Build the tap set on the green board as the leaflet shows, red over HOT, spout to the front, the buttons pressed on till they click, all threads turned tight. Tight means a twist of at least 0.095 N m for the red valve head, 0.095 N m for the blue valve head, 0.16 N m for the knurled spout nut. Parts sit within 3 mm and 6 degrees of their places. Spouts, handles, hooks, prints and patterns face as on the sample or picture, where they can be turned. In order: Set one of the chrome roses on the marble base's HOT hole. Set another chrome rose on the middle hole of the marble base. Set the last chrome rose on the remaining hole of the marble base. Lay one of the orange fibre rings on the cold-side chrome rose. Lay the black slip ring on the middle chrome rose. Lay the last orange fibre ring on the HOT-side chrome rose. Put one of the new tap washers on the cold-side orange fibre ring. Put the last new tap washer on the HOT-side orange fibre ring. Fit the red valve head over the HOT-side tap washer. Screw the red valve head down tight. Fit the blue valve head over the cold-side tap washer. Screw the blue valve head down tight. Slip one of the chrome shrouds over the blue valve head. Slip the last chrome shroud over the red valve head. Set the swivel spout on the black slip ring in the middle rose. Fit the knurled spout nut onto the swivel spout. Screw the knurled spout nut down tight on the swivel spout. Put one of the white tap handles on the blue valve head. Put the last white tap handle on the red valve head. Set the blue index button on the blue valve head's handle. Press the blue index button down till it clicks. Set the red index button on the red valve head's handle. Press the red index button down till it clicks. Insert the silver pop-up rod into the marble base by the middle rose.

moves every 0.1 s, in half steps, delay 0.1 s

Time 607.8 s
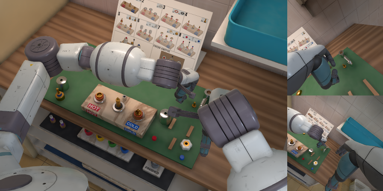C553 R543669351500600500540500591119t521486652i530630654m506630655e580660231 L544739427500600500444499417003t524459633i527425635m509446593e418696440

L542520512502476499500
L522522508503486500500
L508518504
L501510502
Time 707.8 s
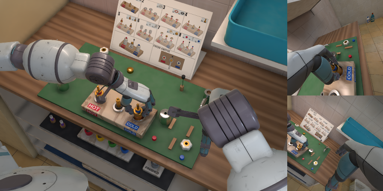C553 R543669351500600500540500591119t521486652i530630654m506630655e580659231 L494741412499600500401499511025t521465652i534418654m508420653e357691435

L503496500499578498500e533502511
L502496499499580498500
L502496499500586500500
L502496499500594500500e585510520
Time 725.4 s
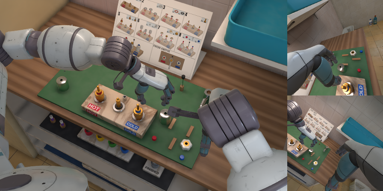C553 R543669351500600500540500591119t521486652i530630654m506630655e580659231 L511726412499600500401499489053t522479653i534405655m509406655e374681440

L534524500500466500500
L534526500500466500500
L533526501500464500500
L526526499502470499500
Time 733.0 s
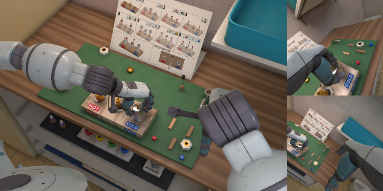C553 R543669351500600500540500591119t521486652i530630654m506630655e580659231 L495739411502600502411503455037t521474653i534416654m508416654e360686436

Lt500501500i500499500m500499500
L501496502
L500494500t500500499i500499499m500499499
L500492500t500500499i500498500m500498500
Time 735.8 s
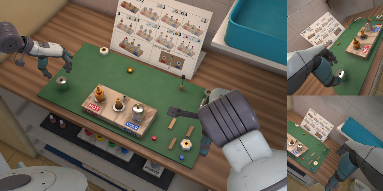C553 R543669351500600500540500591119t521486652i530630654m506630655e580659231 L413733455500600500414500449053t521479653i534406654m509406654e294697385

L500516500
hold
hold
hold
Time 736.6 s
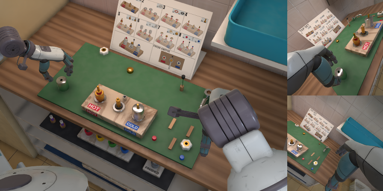C553 R543669351500600500540500591119t521486652i530630654m506630655e580659231 L414739455500600500414500449053t521479653i534406654m509406654e294696385

L501528502
L500530500e497508497
L500532500
L500530500
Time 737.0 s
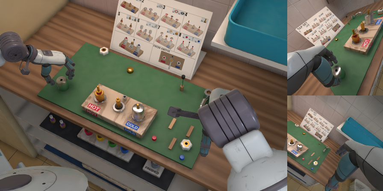C553 R543669351500600500540500591119t521486652i530630654m506630655e580659231 L414745456500600500414500449053t521479653i534406654m509406654e294697384

L500526500
L500516500
L500508500
hold
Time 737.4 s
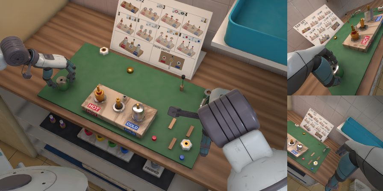C553 R543669351500600500540500591119t521486652i530630654m506630655e580659231 L414749456500600500414500449053t521479653i534406654m509406654e294696384

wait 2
Lt500497500i500503500m500503500
Lt500495500i500504500m500505500
Li500504500
Lt500496500i500504500m500505500
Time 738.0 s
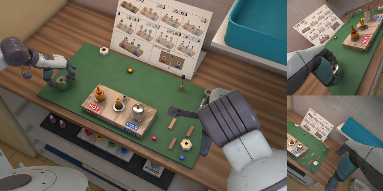C553 R543669351500600500540500591119t521486652i530630654m506630655e580659231 L414749456500600500414500449045t521475653i534409654m509410654e294696384

Lt500496500i500504500m500505500
Li500504500m501505500
Lt500501500i500504500m501505500
Lt500498500i500501500m500501500
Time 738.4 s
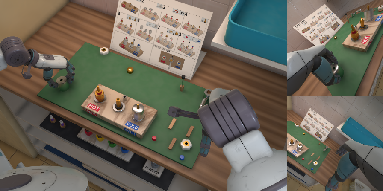C553 R543669351500600500540500591119t521486652i530630654m506630655e580659231 L414749456500600500414500449040t521474653i534413654m509414655e294696384

Lt501490498i499502499m499503498
Lt502483497i499504499m499505498
Lt502483497i499506499m500506498
Li499508499m500508498
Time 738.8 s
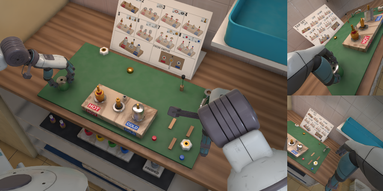C553 R543669351500600500540500591119t521486652i530630654m506630655e580659231 L414749456500600500414500449037t522471653i534412654m509414654e294696384

L500494500t501485497i499509498
L500482500m500509497
L505466496
L512448493e505504509
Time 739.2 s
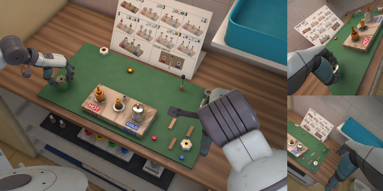C553 R543669351500600500540500591119t521486652i530630654m506630655e580659231 L414745455500600500414500449037t522471653i534413654m509415654e294696384

L528436484
L549432474
L567438465
L574442461500502500500e538492554
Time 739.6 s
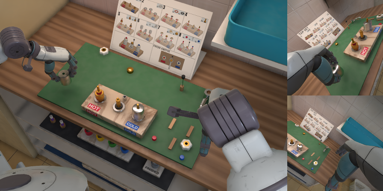C553 R543669351500600500540500591119t521486652i530630654m506630655e580659231 L423732450500600500414501448037t522471653i534413654m509415654e298695391

L576446460e543492558
L576446460e549488561
L577446458e553482560
L577448458e558480563
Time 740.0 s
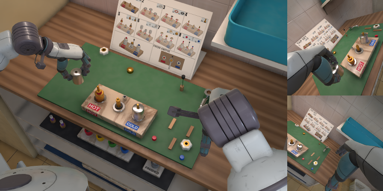C553 R543669351500600500540500591119t521486652i530630654m506630655e580659231 L439720442500600501414501449037t522471653i534413654m509415654e308692403

L576466460e559482560
L573494462
L556526471
L527550485
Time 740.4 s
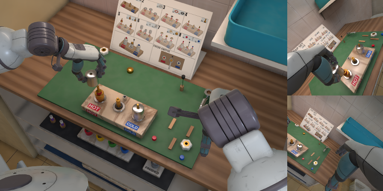C553 R543669351500600500540500591119t521486652i530630654m506630655e580659231 L454718434500600501414501449037t522471653i534413654m509415654e319689414

L506554498t500485497
L497540500499500498500
L497522500
L500510500
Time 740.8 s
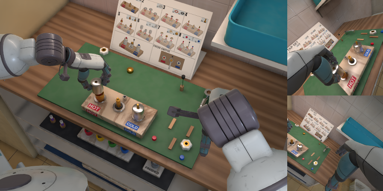C553 R543669351500600500540500591119t521486652i530630654m506630655e580659231 L455727433501600500414501449037t521472653i534413654m509415654e318689413

hold
L500500500
hold
L500500500
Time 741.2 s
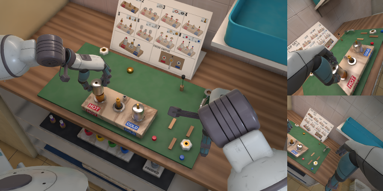C553 R543669351500600500540500591119t521486652i530630654m506630655e580659231 L455727433501600500414501449037t521472653i534413654m509415654e318689413

L503502500
L504506499
L502510499
L500516500
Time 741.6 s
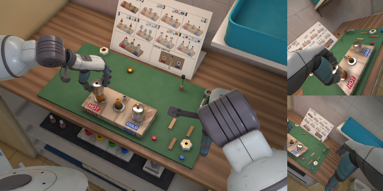C553 R543669351500600500540500591119t521486652i530630654m506630655e580659231 L455728433501600500414501449037t521472653i534413654m509415654e318689413

L500522500
L500528500
L500532500
L500530500
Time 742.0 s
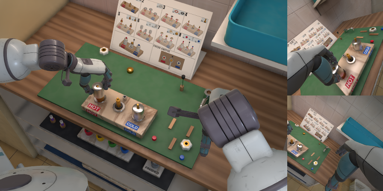C553 R543669351500600500540500591119t521486652i530630654m506630655e580659231 L455734433501600500414501449037t521471653i534413654m509415654e317690413

L500528497
L499522498
L499514498
L500506500
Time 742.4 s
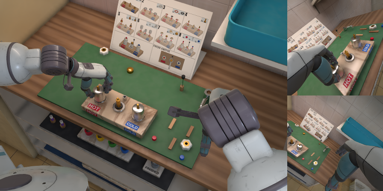C553 R543669351500600500540500591119t521486652i530630654m506630655e580659231 L455738433501600500414501449037t521471653i534413654m509415654e317690412

hold
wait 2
Lt500492499i500504500m500504499
L499500498t500499500i500500501m500501500
L499498498t500501500i500499500m500499500
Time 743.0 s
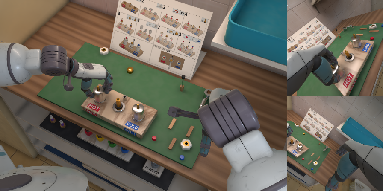C553 R543669351500600500540500591119t521486652i530630654m506630655e580659231 L455738433501600500414501449038t521472653i534413655m509414655e317690412

L500498500
L500496500t500501500i500499499m500500499
L500492500t500501500m500499500
L500482500t500505500i500495500m500495500
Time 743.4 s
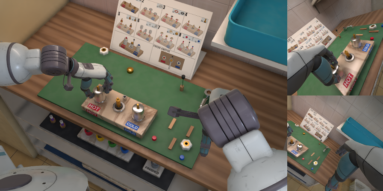C553 R543669351500600500540500591119t521486652i530630654m506630655e580659231 L455738433501600500414501449041t521474653i534411654m509413654e317690412

L502470499500502500500t501506500i500494500m500491500
L504452499500506500500t501505500m500493500
L514440501500512500500t501502500i500498500m500497500
L547446503500520500500
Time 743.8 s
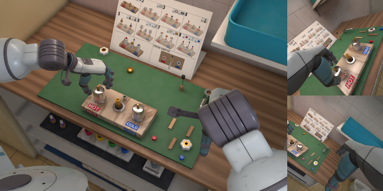C553 R543669351500600500540500591119t521486652i530630654m506630655e580659231 L457728433501600500412501453053t521479653i534405654m509405654e319689414

L582466504498524501500
L605488506498526501500
L610504507500526500500e598484564
L607510506502526499500e596482555
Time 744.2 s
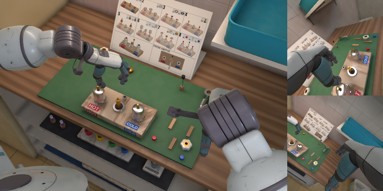C553 R544669351500600500540500591119t521486652i530630654m506630655e580659231 L476725434500600499404500470053t521479653i534405654m509405654e337686427

L605508506502526499500
L605510506502526499500
L607510506502526499500
L609512508502524499500e606492533
